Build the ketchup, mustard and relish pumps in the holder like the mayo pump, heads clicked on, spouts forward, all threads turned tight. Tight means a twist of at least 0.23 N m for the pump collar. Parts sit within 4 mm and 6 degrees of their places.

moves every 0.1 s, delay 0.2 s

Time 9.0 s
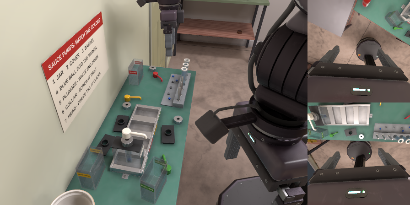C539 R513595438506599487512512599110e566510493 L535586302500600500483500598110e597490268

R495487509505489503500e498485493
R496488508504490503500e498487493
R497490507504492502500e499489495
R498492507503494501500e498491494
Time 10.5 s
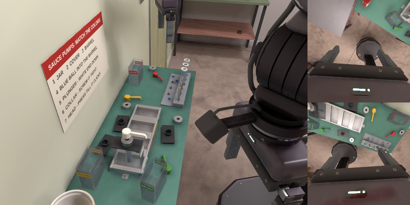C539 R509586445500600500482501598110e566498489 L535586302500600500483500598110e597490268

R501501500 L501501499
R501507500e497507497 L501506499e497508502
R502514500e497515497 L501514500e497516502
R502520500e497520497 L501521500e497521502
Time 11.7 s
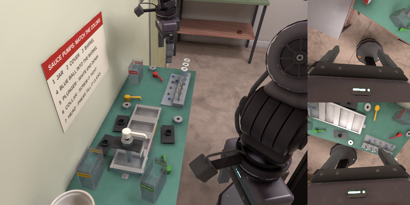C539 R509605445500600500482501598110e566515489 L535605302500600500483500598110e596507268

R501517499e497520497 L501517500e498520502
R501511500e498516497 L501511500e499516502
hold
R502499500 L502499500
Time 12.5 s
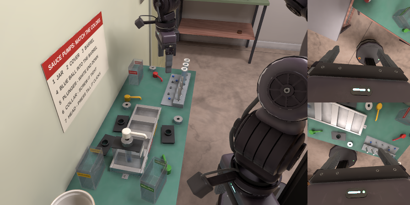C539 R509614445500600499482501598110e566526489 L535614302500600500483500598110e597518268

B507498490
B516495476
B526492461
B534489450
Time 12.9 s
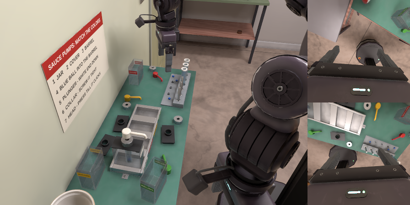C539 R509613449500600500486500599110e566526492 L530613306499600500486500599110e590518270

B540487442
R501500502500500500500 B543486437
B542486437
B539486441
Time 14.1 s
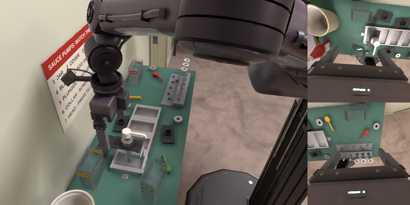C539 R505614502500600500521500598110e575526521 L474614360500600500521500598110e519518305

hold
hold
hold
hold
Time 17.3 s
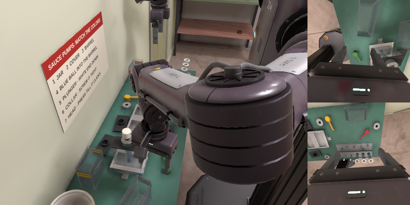C539 R505614502500600500521500598110e574526521 L500644355500600500410500544069e520541292

hold
L498498495
L494497490
L490495483
L486493478
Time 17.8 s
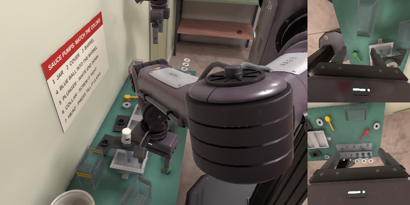C539 R505614502500600500521500598110e574526521 L499643354500600500410500544069e520541292

L484493475
L483494475500501500500
L487499480
L490505486
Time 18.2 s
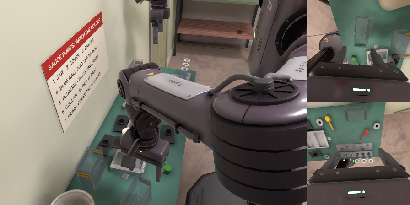C539 R505614502500600500521500598110e574526521 L493641346500600500410500544069e526542287

L495508491500500500500
L498507495e499506500
L500504498
hold
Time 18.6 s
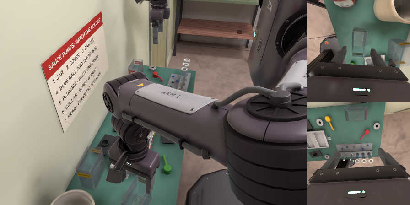C539 R505614502500600500521500598110e574526521 L488642339500600500411500545069e528543285

hold
hold
hold
L502504500
L502509501
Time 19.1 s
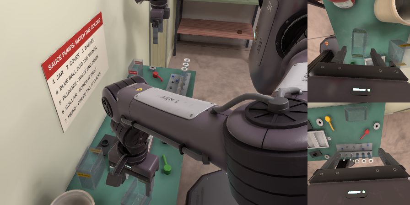C539 R505614502500600500521500598110e574526521 L487644339500600500411500545069e528544285

L502514500
L501518500e494511504
L501518500e494511504
L501516500e495508503
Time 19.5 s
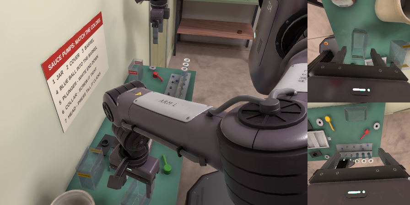C539 R505614502500600500521500598110e574526521 L488647339500600500411500545069e527545285

L501511500
L501507500
L501503500
hold
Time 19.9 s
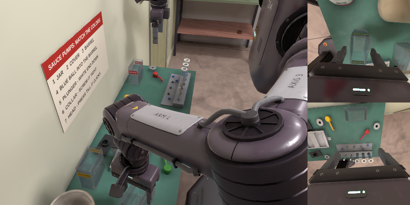C539 R505614502500600500521500598110e574526521 L488655339500600500411500545069e526549286

hold
L501499499500500500476
hold
hold
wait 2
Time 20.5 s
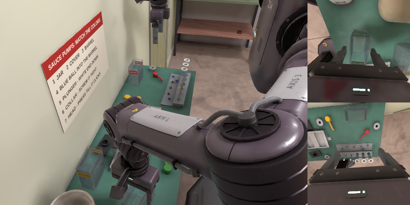C539 R505614502500600500521500598110e574526521 L488656339500600500411500545069e525549286

hold
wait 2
L501499500500500500496
L501493501
L501486502
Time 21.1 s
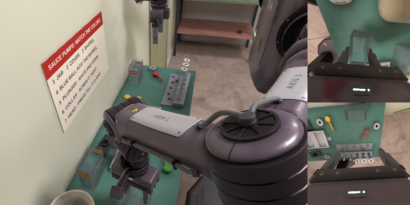C539 R505614502500600500521500598110e574526521 L488656339500600500411500545048e525549286

L501476503
L501467506
L501458512
L502452518500501500500e496483505
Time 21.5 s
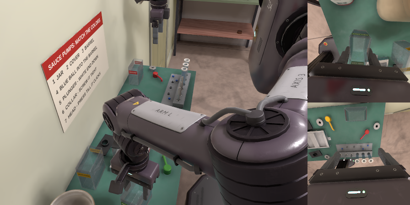C539 R505614502500600500521500598110e574526521 L488648340500600500411500545048e527547285

L502446525500504500500e490473513
L503444529499506500500e487460521
L503448530499507499500e488454525
L503455531499509499500e490457528
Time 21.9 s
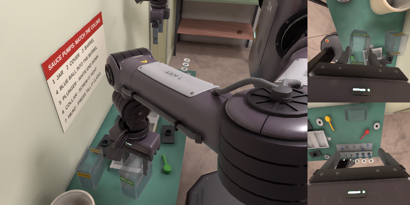C539 R505614501500600500521500598110e574526521 L488629347500600500412500547048e526540287

L503467536499512499500e487464533
L503479541499517499500e482474539
L503491550499523499500e477481547
L503500558498529500500e475486557
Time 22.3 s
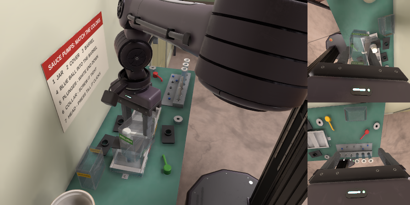C539 R505614502500600500521500598110e574526521 L489610362501600498420502559048e521522299

L503507562498533500500e476491563
L504513562498534500500e480497566
L504521559498533501500e484504566
L503528556498531501500
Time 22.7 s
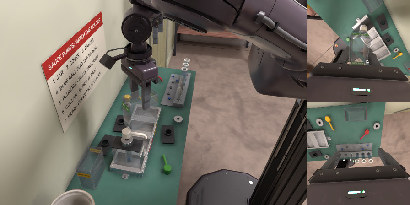C539 R505614502500600500521500598110e574526521 L490609386500600494451505587048e511515323

L503532554499527501500
L502533553499524501500
L502532550499520501500
L502531546500515501500
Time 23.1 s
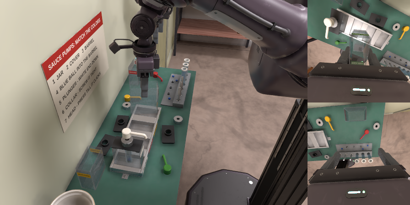C539 R505614502500600500521500598110e574526521 L492621412497600491496508600048e506519351

L501529539501510501500
L501527530501505501500e505529533
L500524520500502501500e503530523
L500522512500501501500e501530515
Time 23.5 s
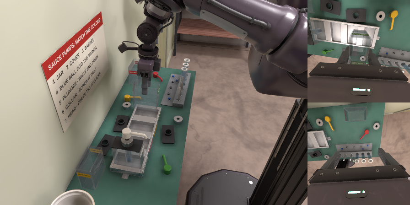C539 R505614502500600500521500598110e574526521 L493636435494599491521510597048e509532377

L500516507e500523508
L500510503e501517507
L501504501
hold
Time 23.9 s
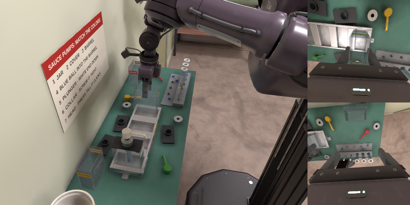C539 R505614502500600500521500598110e574526521 L493645441493599491522510597048e509542381

hold
hold
hold
hold
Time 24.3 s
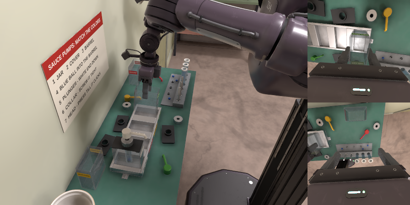C539 R505614502500600500521500598110e574526521 L493646441493599491522510597048e509542381

L501499498
L501499497
hold
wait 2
L501501499
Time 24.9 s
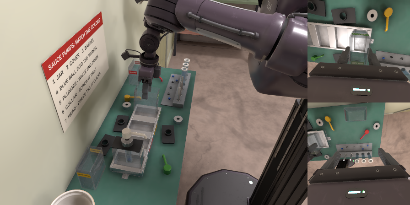C539 R505614502500600500521500598110e574526521 L493646441493599491522510597048e509542381

L501504499
L501505499
L500504500
L500504500501500501500
L501504499
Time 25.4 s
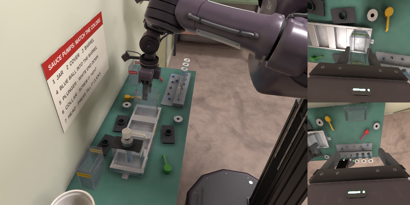C539 R505614502500600500521500598110e574526521 L493648441493599491522510597048e509544382

L503502499
L504499501
L505499502
L504499501
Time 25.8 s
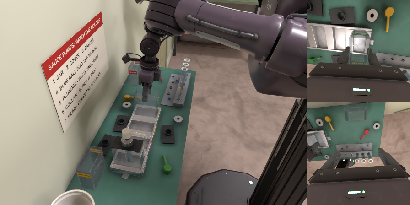C539 R505614502500600500521500598110e574526521 L493650441492599492522509597048e509544382

L502498499502499499500
L501499498503499497500
L500500497504500497500
L499501497504500497500
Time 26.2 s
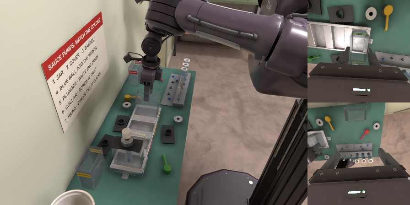C539 R505614502500600500521500598110e574526521 L494650442493599493521509597048e509545382

L499502497504500496500
L499503497504500497500
L499504497503500498500
L499505497
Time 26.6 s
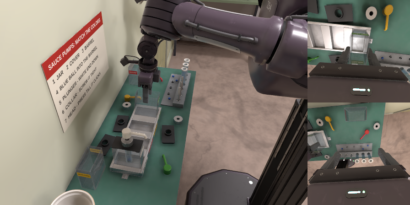C539 R505614502500600500521500598110e574526521 L493651441499600499522502598048e506546376

L499507498
L500507498
L501504498
L501505498
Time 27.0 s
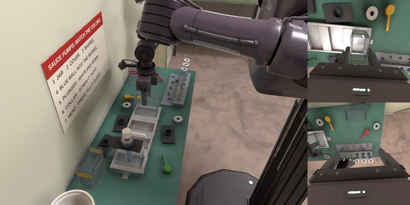C539 R505614502500600500521500598110e574526521 L493653440500600501522499598048e505547375

hold
hold
hold
L501498498
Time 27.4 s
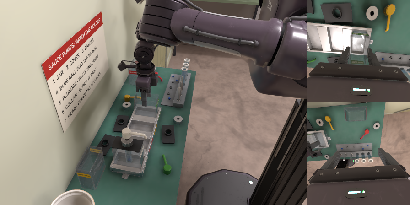C539 R505614502500600500521500598110e574526521 L492654440501600501522499598048e506548375

L502491498
L501485498
L501484498
L502489499
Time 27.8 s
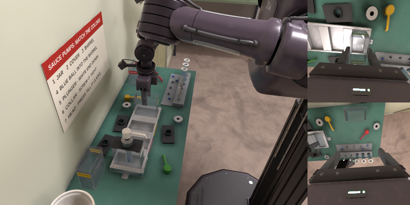C539 R505614502500600500521500598110e574526521 L493652440500600501522499598048e505547375

hold
L500499499
hold
hold
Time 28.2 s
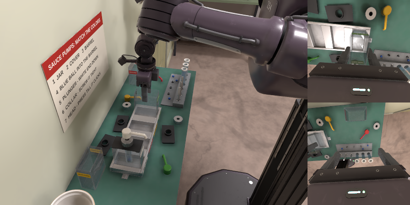C539 R505614502500600500521500598110e574526521 L493648440500600500522500598048e505544374

L501497499498500502500
L501495499495500505500
L502494500495500506500
L502495501495500505500
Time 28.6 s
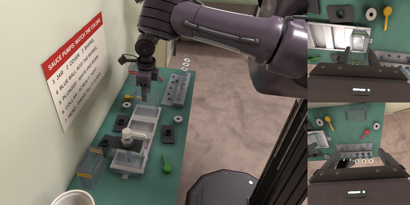C539 R505614502500600500521500598110e574526521 L492648440498600498522502598048e506544375

hold
hold
hold
hold
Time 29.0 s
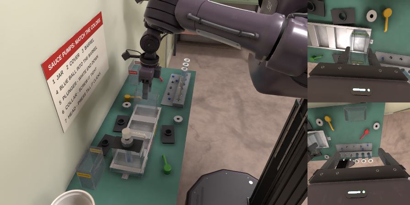C539 R505614502500600500521500598110e574526521 L493646441492599492521509597048e509543380

L501501499
L501503499
L501504499
L501504499
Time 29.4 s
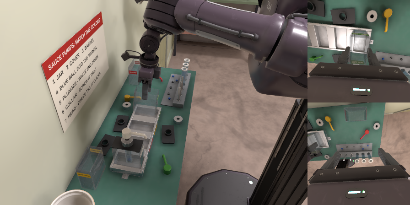C539 R505614502500600500521500598110e574526521 L493647441493599492521509597048e509543381

L502504498501499500500
L502504498
L503503500
L505503501
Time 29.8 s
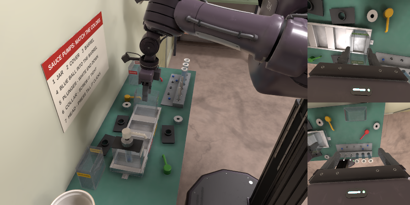C539 R505614502500600500521500598110e574526521 L493649441493599493521509597048e508544381

L506503502
L504503501
L502503500502500500500
L500500498503500498500
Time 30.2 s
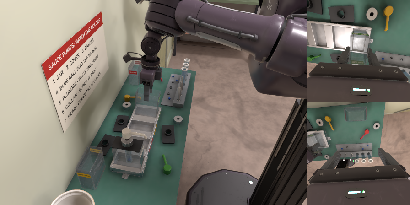C539 R505614502500600500521500598110e574526521 L494650442492599493521509597048e509545381

L500499497504500497500
L500500497504500497500
L500502497504500496500
L499503497504499496500
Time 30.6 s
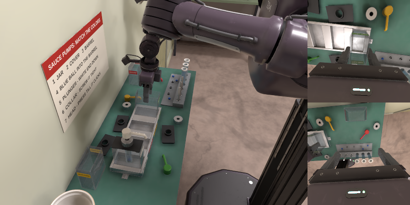C539 R505614502500600500521500598110e574526521 L494650441495600497521504598048e507545379

L499504497
L499505497501500499500
L500506497
L500506498
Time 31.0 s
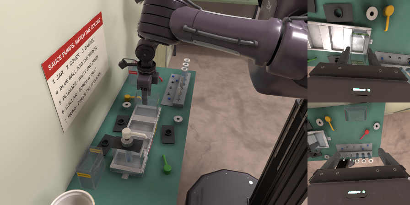C539 R505614502500600500521500598110e574526521 L493652440500600501521499598048e505547374

L500505499
L500505499
hold
L501505498
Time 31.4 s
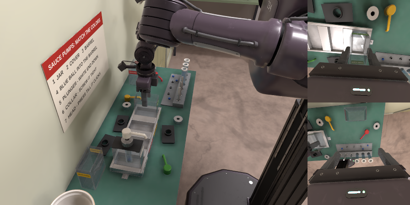C539 R505614502500600500521500598110e574526521 L493654440501600501521499598048e505548375

hold
hold
R500499499500500500460 L501505498500500501521
R501499499500500500460
R501499499500500500460
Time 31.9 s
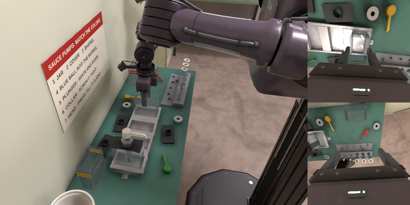C539 R505614502500600500521500598110e574526521 L492654440501600501521499598048e505548375

hold
hold
R501498498500500500460
R502498498500500500460
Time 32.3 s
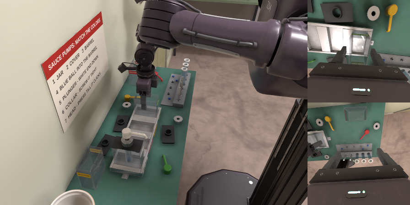C539 R505614502500600499521500598096e574526521 L492655440500600501521499598069e505549375

R501499499500500500468 L501499499
R501500499
hold
L501498499
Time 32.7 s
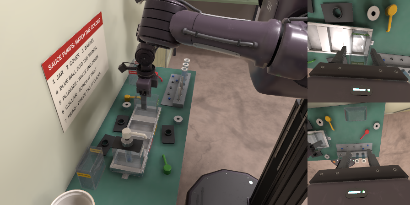C539 R505614502500600499521501598042e574526521 L493655440500600501521499598069e505549375

L501493499
R501499498 L501486498e500489499
R499500496501503500500 L501476498
R498501492501507500500 L501467497
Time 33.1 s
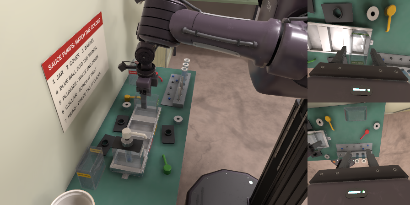C539 R505614502500600499521501598042e574526521 L493652440500600501521499598069e505547374

R496504487500512500500 L500461493
R493506482500517501500 L498460487
R490508478500522501500 L495466477
R488510473500527500500 L493474466
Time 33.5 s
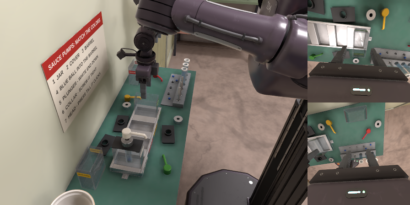C539 R503616498500600500535500594042e572527520 L492639438500600501521499598069e505539371

R486512469500531500500e472503487 L490481455500500500500
R485513467500534500500e471504485 L488485449
R485513466500535501500e471507484 L488487447
R485513466500535501500 L489488447
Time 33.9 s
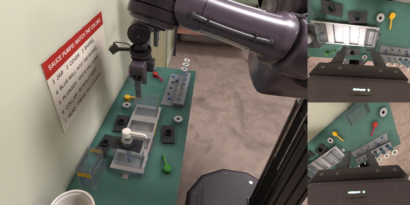C539 R497621486500600500570500571042e563528516 L488628422499600501521499598069e502531356

R485513467500535501500 L488488447499500500500
R485514467500536500500 L488488447e509491459
R484513467500536500500 L488487447e512491460
R485513466500535500500 L488487447e514494462
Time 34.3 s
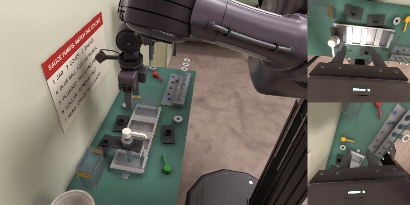C539 R489628470500600500598500518042e548533507 L481622396499600501521499598069e505525330

R485513466500535501500 L488488447e515496464
R485513467500535501500 L489488449
R485514467500535500500e477509469 L490489454499500500500
R486515467500535500500e479509468 L491491460
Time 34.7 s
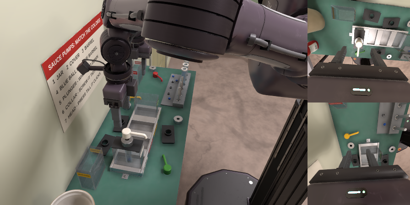C539 R481634455500600500594500465042e537540497 L476617373500600501521499598069e512523312

R485516468500535501500e481515468 L492492467
R485519469500535501500 L495493474
R486523470499533500500 L497494482
R488527473499530500500 L498497489
